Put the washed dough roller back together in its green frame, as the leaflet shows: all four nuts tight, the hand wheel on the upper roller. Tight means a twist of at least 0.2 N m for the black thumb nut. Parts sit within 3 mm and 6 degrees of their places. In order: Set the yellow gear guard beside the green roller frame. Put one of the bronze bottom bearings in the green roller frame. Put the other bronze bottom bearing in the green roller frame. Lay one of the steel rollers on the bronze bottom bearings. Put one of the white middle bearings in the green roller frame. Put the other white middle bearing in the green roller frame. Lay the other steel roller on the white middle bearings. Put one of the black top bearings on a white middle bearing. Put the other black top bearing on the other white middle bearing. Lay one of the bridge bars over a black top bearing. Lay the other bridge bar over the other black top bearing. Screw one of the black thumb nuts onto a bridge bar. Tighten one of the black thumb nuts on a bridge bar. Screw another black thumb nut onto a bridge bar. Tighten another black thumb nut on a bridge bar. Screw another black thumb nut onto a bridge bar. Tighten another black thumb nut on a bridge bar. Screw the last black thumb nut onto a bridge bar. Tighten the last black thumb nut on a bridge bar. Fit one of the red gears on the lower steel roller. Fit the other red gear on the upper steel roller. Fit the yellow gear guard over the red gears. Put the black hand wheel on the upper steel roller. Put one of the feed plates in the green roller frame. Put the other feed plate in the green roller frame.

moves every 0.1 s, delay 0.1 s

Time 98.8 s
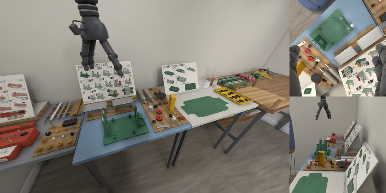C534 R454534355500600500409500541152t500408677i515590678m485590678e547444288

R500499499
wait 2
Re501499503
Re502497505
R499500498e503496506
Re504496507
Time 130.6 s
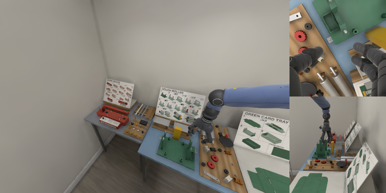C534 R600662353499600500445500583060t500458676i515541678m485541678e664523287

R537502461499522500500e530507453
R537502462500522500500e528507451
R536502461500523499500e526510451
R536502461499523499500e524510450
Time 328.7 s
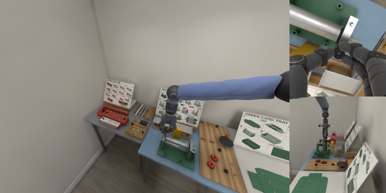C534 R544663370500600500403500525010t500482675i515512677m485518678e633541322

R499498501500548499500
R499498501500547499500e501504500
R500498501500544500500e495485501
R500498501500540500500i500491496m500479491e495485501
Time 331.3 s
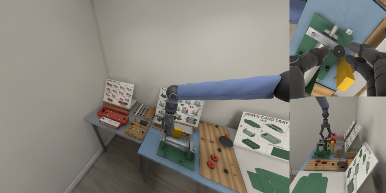C534 R543663370500600500489500599034t500471677i515530678m485527678e632539322

R504474497500497500500
R518474489500489500500
R533481481500480500500e528482475
R542493476500475500500e533485470
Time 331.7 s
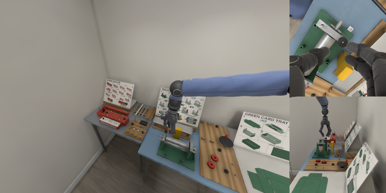C534 R551653365500600500473500596033t500472677i515527678m485527678e640531315

R546500475500472500500
R547503474500471500500
R547502475500471499500e536496463
R546503474499472499500e533495463
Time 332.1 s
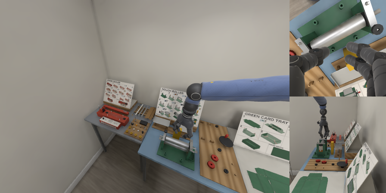C534 R571654355500600501436499577033t500472677i515527678m485527678e655528300

R546503474499471499500e532496461
R547503474500471499500e532498458
R547503473500471500500e531499456
R546502474500472500500e529500455
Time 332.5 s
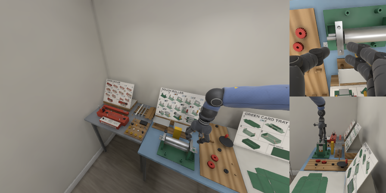C534 R592656344500600501409500542033t500472677i515527678m485527678e669526282

R546502475500472499500e527500455
R546503475500472499500e525502454
R547503474500471499500e524503452
R547503474500471499500e522503451
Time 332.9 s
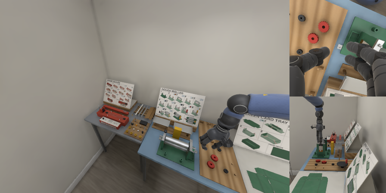C534 R610658335500600501400499506033t500472677i515527678m485527678e677526267

R546505474500471499500e519505453
R543510475500473499500e518514455
R541517477500475499500e518528457
R535527481500478499500e515531466
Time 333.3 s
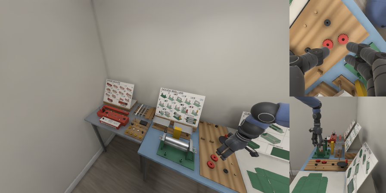C534 R630662325499600501406500465033t500472677i515527678m485527678e686529246

R528535485500482499500e509526480
R518540490500488499500e505522492
R510540493500493499500e503524499
R504533496e503526499
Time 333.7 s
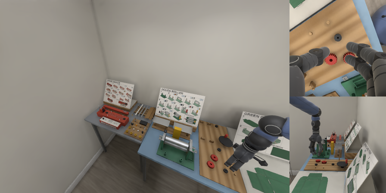C534 R642680319500600500418499443033t500472677i515527678m485527678e691542238

R501523498e504526494
R499511499e502519496
Re501508497
hold
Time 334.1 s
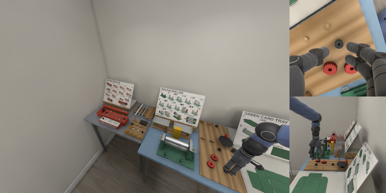C534 R642686318500600500418500443033t500472677i515527678m485527678e691549237

hold
hold
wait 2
R498498500
hold
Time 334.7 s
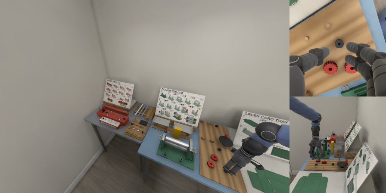C534 R643686318500600500418500443033t500472677i515527678m485527678e692549237

hold
R499507499
R499517498e502517497
R499522498
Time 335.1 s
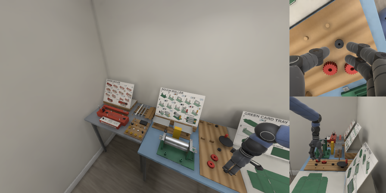C534 R643688318500600500418500443033t500472677i515527678m485527678e692549237

R499522499e501523499
R499518500e501518499
R499513499e501510499
R498505500
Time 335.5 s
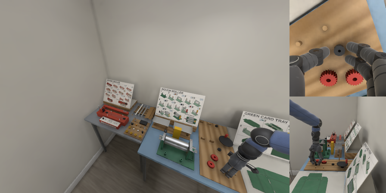C534 R643698318500600500418500443033t500472677i515527678m485527678e691558238

hold
hold
hold
Rt500504500i500496500m500496500
Rt500505500i500495500m500495500
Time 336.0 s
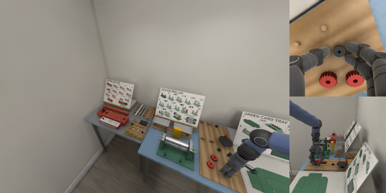C534 R643699318500600500418500443032t500472677i515527678m485527678e692559238

Rt500505500i500495500m500495500
Rt500505500i500495500m500495500
Rt500505500i500495500m500495500
Rt500505500i500495500m500495500
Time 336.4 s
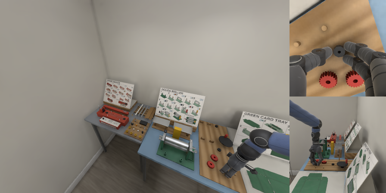C534 R642699318500600500418500443020t500478677i515521678m485520678e692559238

Rt500499500i500499500m500495500
Rt500501499i500498499m500499499
Rt500506498i500496498m500497498
Rt500511497i500493498m500495498
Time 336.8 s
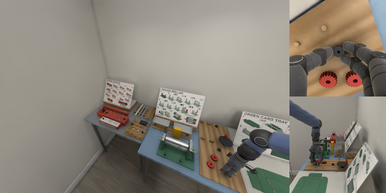C534 R643699318500600500418500443017t500478677i515519678m485517678e692559238

Rt500509497i500494498
hold
Ri500493498
hold
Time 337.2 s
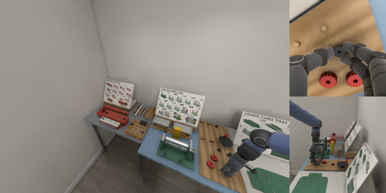C534 R642699318500600500418500443015t500481676i515519678m485517678e692559238

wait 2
R499497499
R499490499
R499482500
R499477500
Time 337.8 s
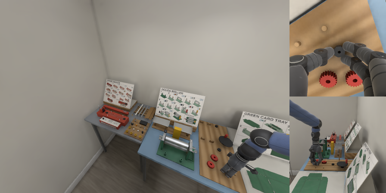C534 R642698318500600500418500443015t500481676i515520678m485517678e692558238

R499479500
R499487499500500500500
R498495500
hold
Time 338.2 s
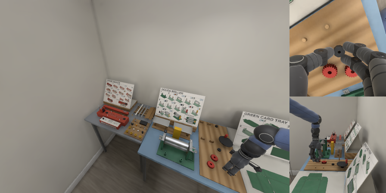C534 R643690318500600501418500443015t500481676i515520678m485517678e692555235

hold
R499485500
R497471500500498500500e501487493
R493458501500494500500i500492497e500479495
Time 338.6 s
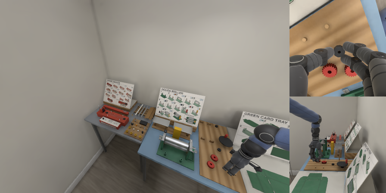C534 R642688318500600501418500443015t500481676i515520678m485517678e692555234

R487452503500489500500t500508497i500491497m500494498e498478500
R479452508500481499500t500509497m500493498e497477508
R471460510499474499500t500510496i500490497m500493497e495480518
R468469511499469500500e492481524
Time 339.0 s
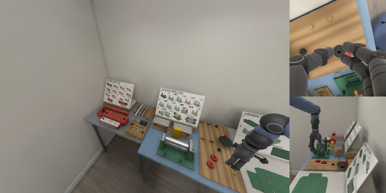C534 R636668321500600502433501426014t500481676i515519678m485517678e691543237

R467479511499467500500i500491497
R466485511500467500500
R466490511500468500500
R465493511500468500500
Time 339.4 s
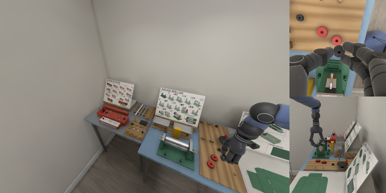C534 R624659325500600501469501405014t500481676i515519678m485517677e688537246

R465495511500467500500e487493532
R466496511500467500500e487492530
R466496511500467500500e487494529
R466496511500468500500e487495528
